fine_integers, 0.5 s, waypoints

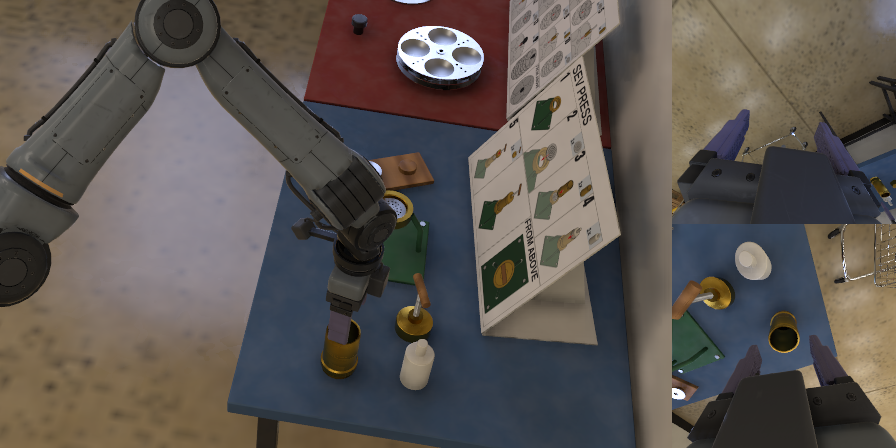R -107 -679 131, 0 0 -100, -58 82 0, 70. L 392 -7 324, 0 0 -100, 0 -100 0, 94. Base. Camera -777 -73 1277, 53 -44 -73, -57 -82 9
-10677,-67866,13123,-9497,29931,53,6984,39208,-737,32448,-31414,-8,5,9400,0,0,0

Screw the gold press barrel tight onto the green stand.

-10529,-67677,6193,-9438,29960,70,6984,39213,-742,32452,-31411,-7,1,9400,-6,-6,1
